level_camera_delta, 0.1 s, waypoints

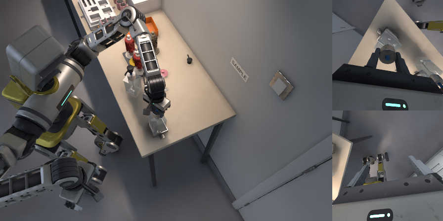R -248 823 174, 0 100 0, -33 0 -94, 110. L -30 950 538, 0 100 0, -79 0 62, 42. Base. Camera 1120, 1 87 50, 100 -1 0

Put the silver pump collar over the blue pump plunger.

R500500500 L500517500499502500490 B500500500
